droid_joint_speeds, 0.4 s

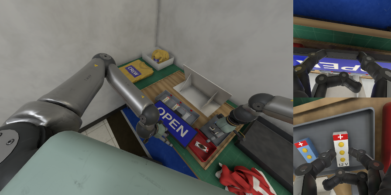R joints 97 57 -120 109 -65 -4 6, 471 -322 42, 0 0 -100, -70 71 0, 20, tips 0 -20 145, 23 104 128, 0 18 148, -23 -22 97. L joints 85 17 -113 137 -71 -52 83, 366 8 72, 43 -30 -85, 53 85 -3, 56, tips 0 37 145, 23 -104 128, 0 -36 148, -23 22 97. Torso joints 795. Base. Camera 134 30 664, 58 19 -80, 31 -95 0

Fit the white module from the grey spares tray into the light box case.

[0.25, -0.11, 0.11, 0.12, -0.25, 0.21, -0.35, 0.96, 0.000, 0.000, 0.000, 0.000, 0.000, 0.000, 0.000, 0.000, 0.000, 0.000, 0.000, 0.000, 0.00, 0.01, 0.00, 0.00, 0.01, 0.00, -0.02, 0.67, 0.000, 0.000, 0.000, 0.000, 0.000, 0.000, 0.000, 0.000, 0.000, 0.000, 0.000, 0.000, -0.001, 0.000, 0.000, 0.000]
